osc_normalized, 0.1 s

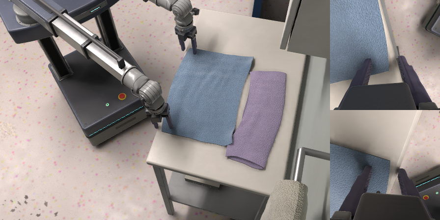R 777 51 814, 6 7 -100, -60 -79 -9, 46. L 521 332 814, 8 4 -100, -86 -50 -9, 46. Camera 1419 -190 2105, -47 19 -86, 51 86 -9

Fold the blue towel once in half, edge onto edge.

[0.001, 0.002, 0.001, 0.000, 0.000, 0.000, -0.07, 0.000, 0.000, 0.000, 0.000, 0.000, 0.000, -0.14]
